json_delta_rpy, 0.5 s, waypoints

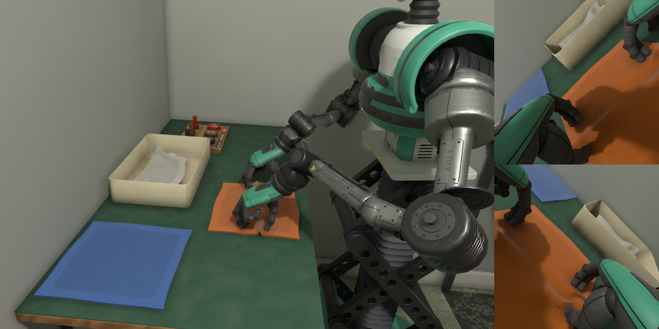R 355 -70 16, 1 -1 -100, 99 11 1, 32, tips 16 27 123, 24 75 125, 7 73 125, -10 40 61, -21 40 55. L 367 121 17, 1 1 -100, -97 22 -1, 39, tips 15 -20 124, 24 -74 125, 6 -74 125, -10 -41 64, -21 -39 58. Base. Camera 392 895 557, 1 -90 -44, -100 -3 4

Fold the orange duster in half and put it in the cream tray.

{"right": {"position": {"x": -1.5, "y": -0.3, "z": -3.4}, "rotation": {"roll": -0.2, "pitch": 0.5, "yaw": 0.0}, "grip": 0.30, "thumb": {"thumb_x": -0.3, "thumb_y": 2.7, "thumb_z": 0.0}, "index": {"index_x": 0.0, "index_y": -4.0, "index_z": -0.2}, "middle": {"middle_x": -0.5, "middle_y": -2.9, "middle_z": -0.4}, "ring": {"ring_x": 0.0, "ring_y": 0.3, "ring_z": 4.5}, "little": {"little_x": 0.2, "little_y": -0.9, "little_z": 4.2}}, "left": {"position": {"x": 0.0, "y": 1.1, "z": -3.9}, "rotation": {"roll": -0.1, "pitch": 0.4, "yaw": 0.0}, "grip": 0.10, "thumb": {"thumb_x": 1.5, "thumb_y": -19.4, "thumb_z": -3.3}, "index": {"index_x": -0.8, "index_y": 10.8, "index_z": -1.5}, "middle": {"middle_x": 0.0, "middle_y": 10.3, "middle_z": -1.8}, "ring": {"ring_x": 0.1, "ring_y": 0.4, "ring_z": -5.9}, "little": {"little_x": 0.5, "little_y": 0.0, "little_z": -4.3}}, "base": {"forward": -0.1, "left": 0.0, "turn_left": 0.0}}
